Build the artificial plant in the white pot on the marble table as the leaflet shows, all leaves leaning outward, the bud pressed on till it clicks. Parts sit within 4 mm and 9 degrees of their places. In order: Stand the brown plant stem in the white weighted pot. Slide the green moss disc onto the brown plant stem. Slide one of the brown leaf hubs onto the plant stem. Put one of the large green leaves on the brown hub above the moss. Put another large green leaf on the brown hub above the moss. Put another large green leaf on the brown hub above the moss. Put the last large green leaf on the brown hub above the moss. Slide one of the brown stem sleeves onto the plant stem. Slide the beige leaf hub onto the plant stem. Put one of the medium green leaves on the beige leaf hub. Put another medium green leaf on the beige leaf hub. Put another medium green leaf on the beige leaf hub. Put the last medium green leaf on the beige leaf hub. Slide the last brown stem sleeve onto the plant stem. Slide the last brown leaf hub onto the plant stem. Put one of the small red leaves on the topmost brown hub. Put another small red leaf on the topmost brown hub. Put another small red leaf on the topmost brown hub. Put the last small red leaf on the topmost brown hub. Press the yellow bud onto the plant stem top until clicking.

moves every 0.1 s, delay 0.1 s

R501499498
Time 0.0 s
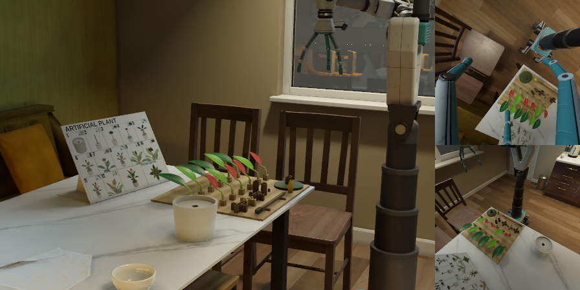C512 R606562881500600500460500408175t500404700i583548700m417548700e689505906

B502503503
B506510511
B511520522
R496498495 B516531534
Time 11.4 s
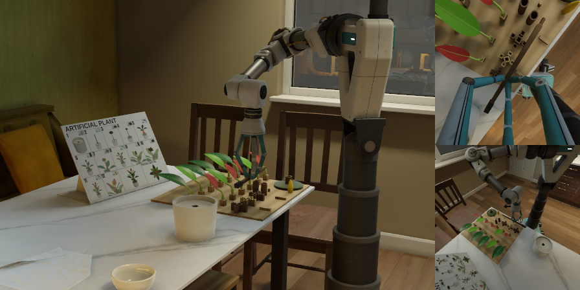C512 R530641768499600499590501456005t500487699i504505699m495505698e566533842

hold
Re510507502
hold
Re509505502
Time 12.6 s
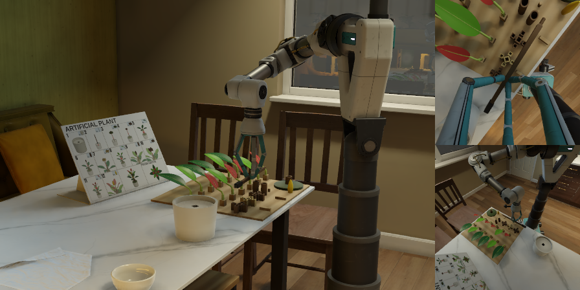C512 R530641769499600499590501456005t500487699i504505699m495505698e573542843

Re512511500
Re513513499
Re515515499
Re517519497
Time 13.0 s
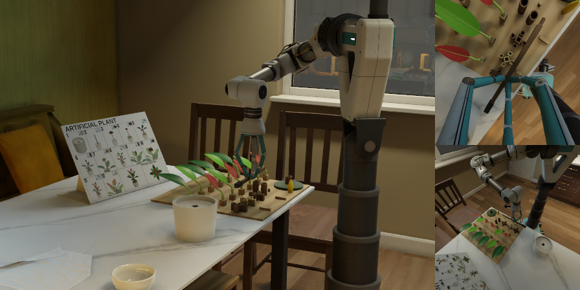C512 R530641768499600499590501456005t500487699i504505699m495505698e578549842

Re519521496
Re521525494
Re522528492
Re524532489
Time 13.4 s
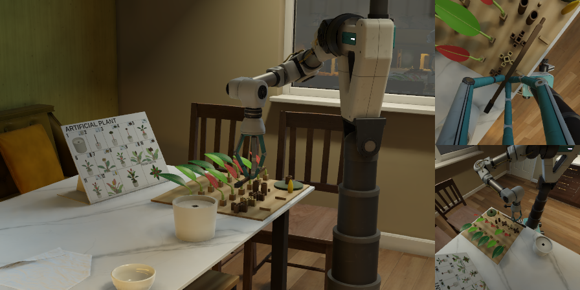C512 R530641769499600499590501456005t500487699i505505699m495505698e583556841

Re526535486
Re527538482
Re527540478
R498497498500498502500e524534479
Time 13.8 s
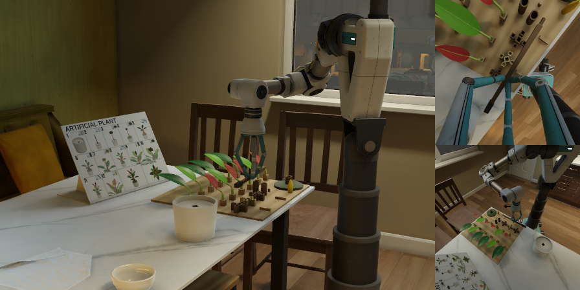C512 R530641769499600499590501456005t500487699i505505699m495505698e593572834

R492492496499492504500e514517489
R486488494497487507500
R483485493496482509500
R483486492495480511500
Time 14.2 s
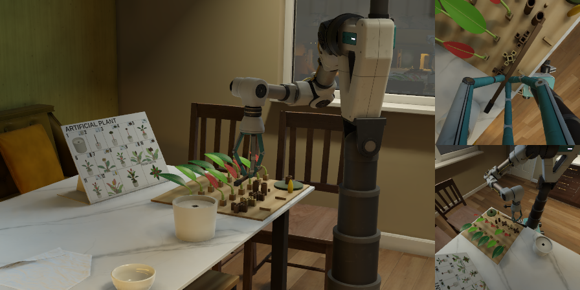C512 R527639767494600496594504465005t500487699i504505699m495505698e596576831

R483486492496480512500
R484486492496480512500
R484486491497480512500
R485486491497479513500
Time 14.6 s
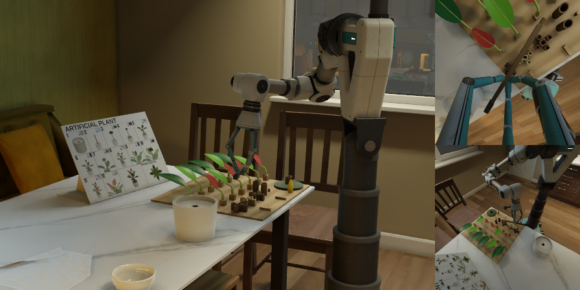C512 R521635765484598489598514484005t500487699i505505699m495505698e596572834

R485487490497480513500
R485487490498480514500
R485487489499481514500
R486487488499481515500
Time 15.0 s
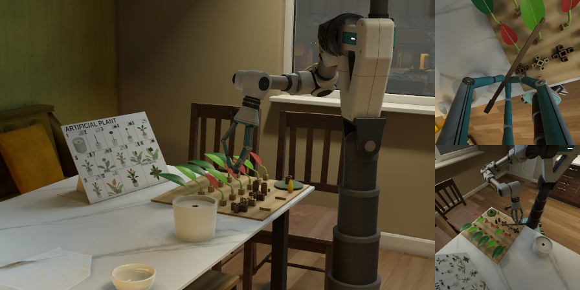C512 R515631762473594481596529507005t500487699i505505699m495505698e598567836

R486487487500481515500
R487488487500481515500
R486488486501482516500
R487489486501482516500
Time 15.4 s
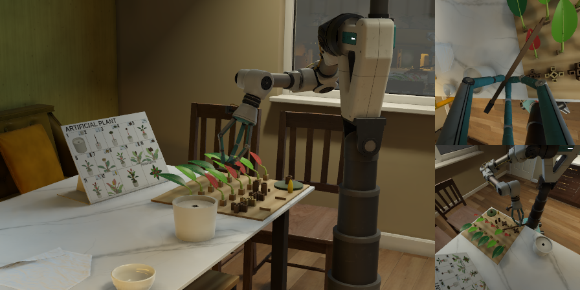C512 R508626757461588472583546530005t500487699i505505699m495505698e601564838

R487488485502482517500
R488488485502483517500
R488489484503483517500
R489489483503484517500
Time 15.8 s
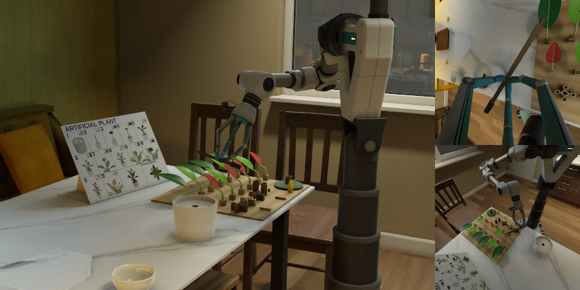C512 R504622752453581466567558545005t500487699i505505699m495505698e602563839

R489490483504484518500
R490490482504485518500
R490490482505485519500
R491490481505486519500
